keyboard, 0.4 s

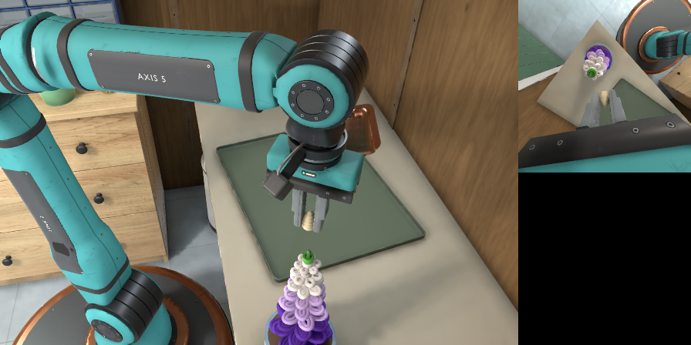R 67 484 433, 0 100 1, -92 0 38, 17. Camera 785, 0 67 74, 100 1 0

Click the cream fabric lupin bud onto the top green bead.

> r8 s18 x8
